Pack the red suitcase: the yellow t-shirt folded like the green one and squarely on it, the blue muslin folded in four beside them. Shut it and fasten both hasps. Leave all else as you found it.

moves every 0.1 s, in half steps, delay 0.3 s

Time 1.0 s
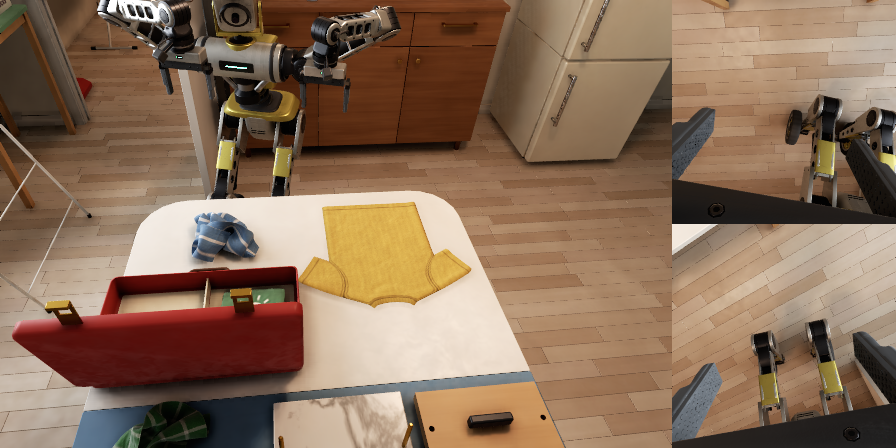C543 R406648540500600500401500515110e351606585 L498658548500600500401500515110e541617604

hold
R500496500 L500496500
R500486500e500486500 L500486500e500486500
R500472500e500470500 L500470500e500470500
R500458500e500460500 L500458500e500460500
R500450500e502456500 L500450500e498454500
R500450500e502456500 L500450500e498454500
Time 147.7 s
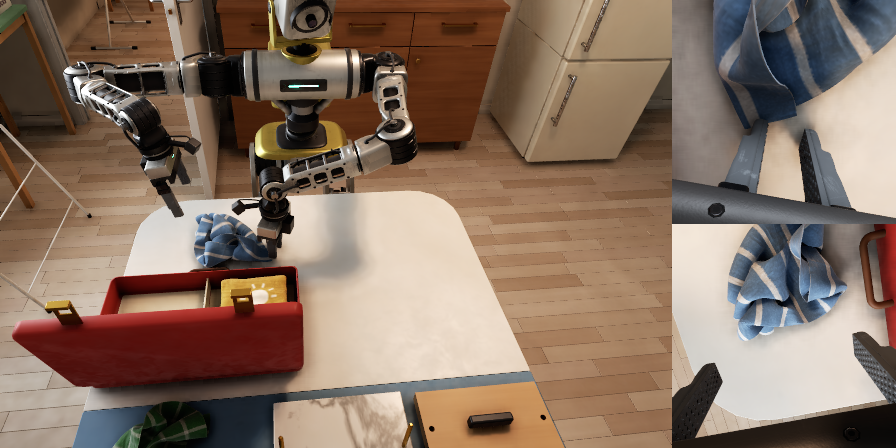C543 R418669454519598502512499401109e358624504 L471706448496600501522500597028e541631465

L504492502502496498503
L506480502504490498500
L502476500504482500500
L500482500506476502500
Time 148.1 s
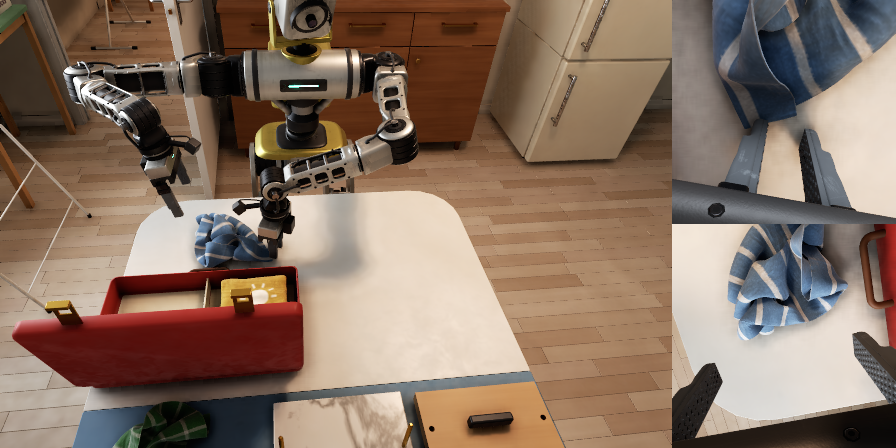C543 R418669454519598502512499401109e358624503 L472705448496600501521500598031e541631465

L500486500508472502500
L500488502508468502503
L498492502508468502500e504494500
L496494502508468500500
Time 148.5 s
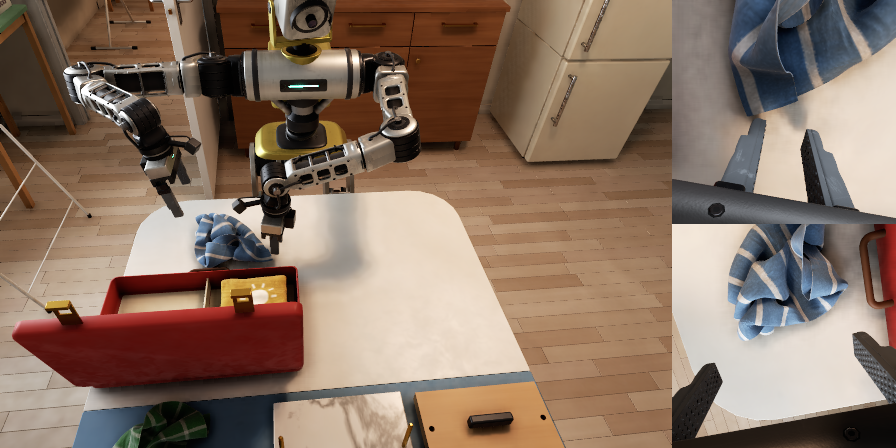C543 R418669454519598502512499401109e358624503 L472701449495600505504495600031e542630465

R500502500 L494496500508470500500
L492498502508472502500
L494498500506476502500
L494498500504480502503
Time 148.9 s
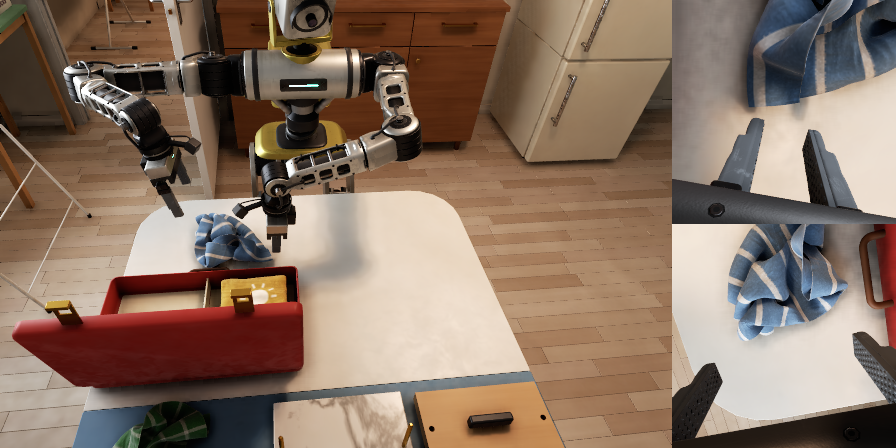C543 R418669454519598502512499401109e358623503 L471699449492599509480490598034e543629465

L496500500502488502500
L498500500502496500500
hold
hold
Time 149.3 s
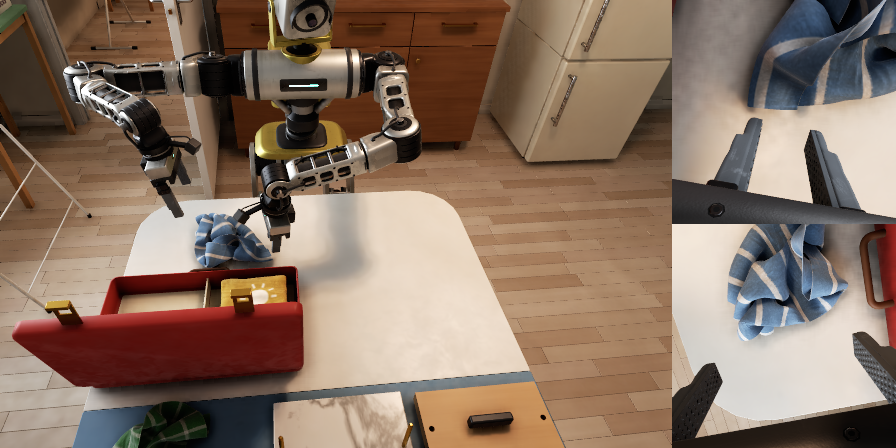C543 R418669454519598502512499401109e358623504 L470699449489599511466486593037e543630465

hold
hold
L490502498500498500497
L480502497500496498496
L476504497500496496500
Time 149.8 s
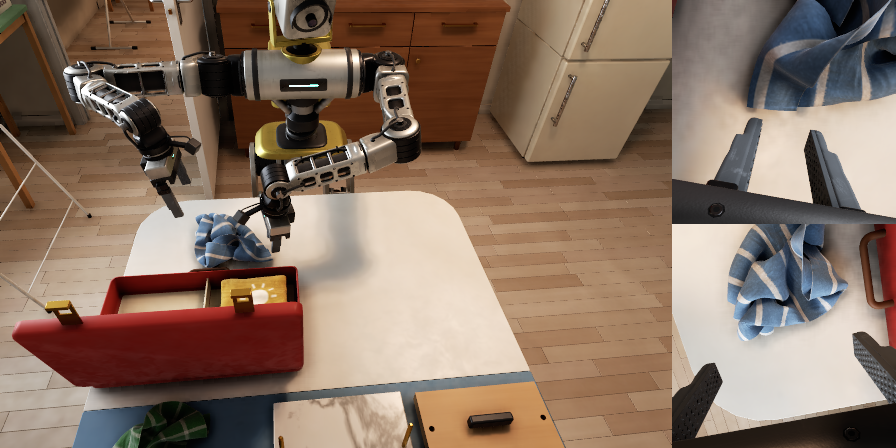C543 R418669454519598502512499401109e358623504 L470699449489599512466485593036e543630465

L478508497498496496500
L488514498498496498500
L496516500
L498518500
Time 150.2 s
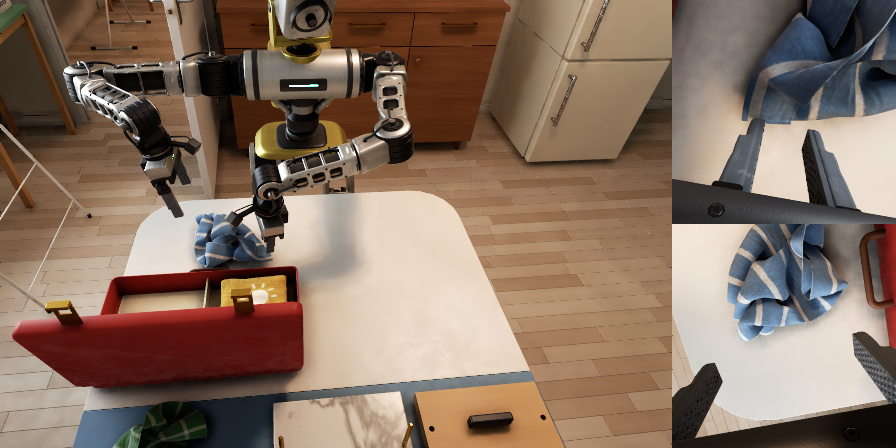C543 R418669454519598502512499401109e358623504 L465700448491599511463487592033e537631465

L498520500500500500500
hold
L502504500
hold
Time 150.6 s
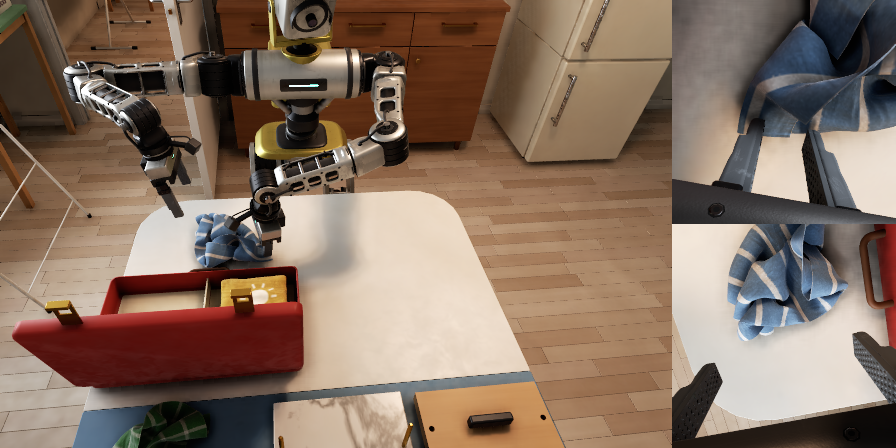C543 R418669454519598502512499401109e358623503 L464704448491599511462487592033e536633465

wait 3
L498502500
L498504500
L500506500
hold
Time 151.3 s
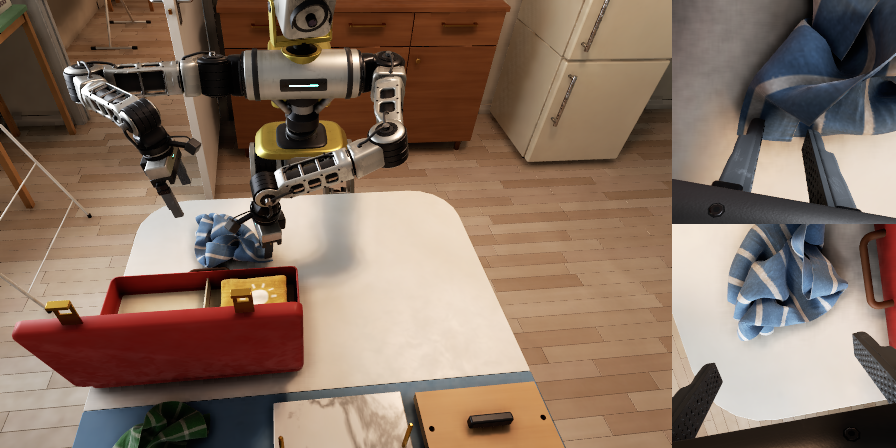C543 R418669454519598502512499401109e358623504 L465704448491599511462487592033e536633465

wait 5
L500504500502500500495
L502504498
L502504498502500500497
L502504496
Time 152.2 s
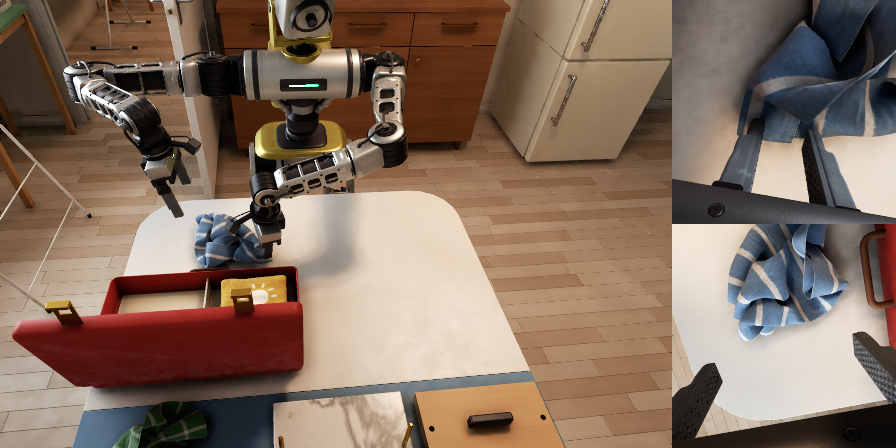C543 R418669454519598502512499401109e358623504 L465705448491599511462487592027e536634465

L502504496502500500496
L502506494
L502506494500500500496
L504506494
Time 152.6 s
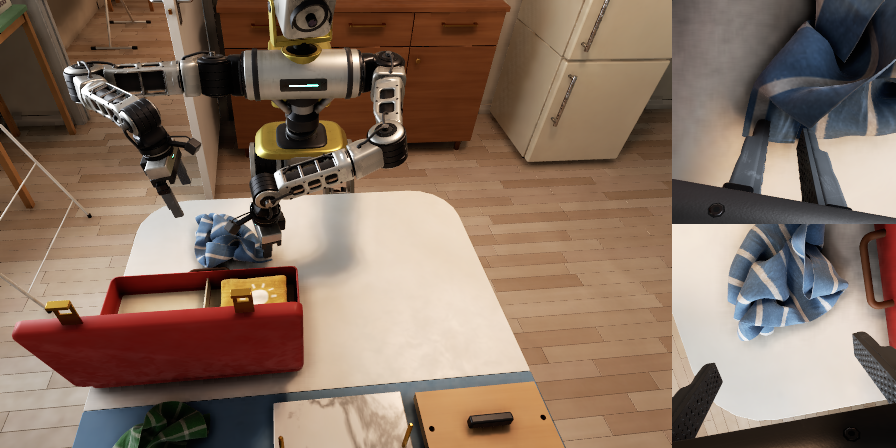C543 R418669454519598502512499401109e358623504 L465705447491599512462486592020e535634465

L504504494500498500497
L504506494
L502506496500500500497
L502506494
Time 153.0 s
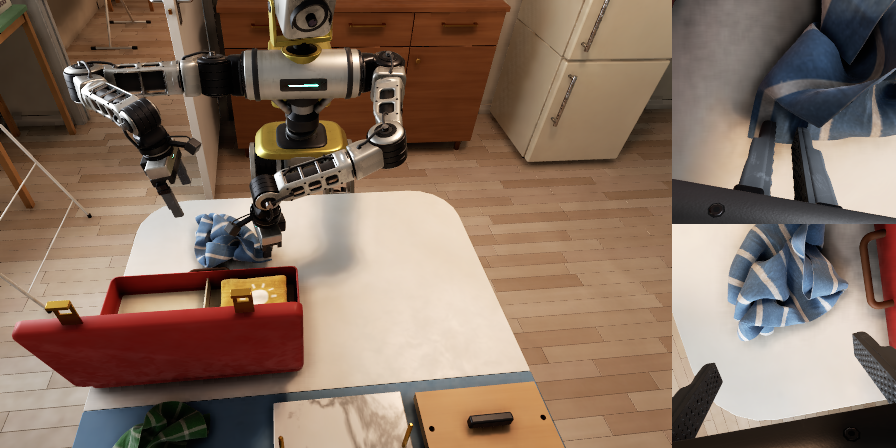C543 R418669454519598502512499401109e358623504 L465705447491599512462486592012e536634465

L502504494
L504506494
L504506496500500500492
L504504496
